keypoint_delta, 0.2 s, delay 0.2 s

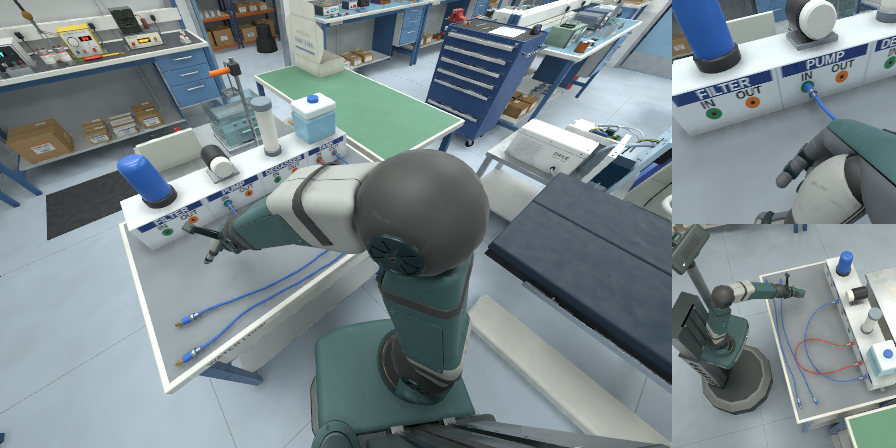R -334 529 310, -65 70 -29, -8 32 94, 17, tips 15 25 125, 15 69 125, 6 44 75. Base. Camera 632, 0 79 61, 100 0 0

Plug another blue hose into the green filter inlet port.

R469505425554537496526519492t500500500i499500501m500500500 B500500500
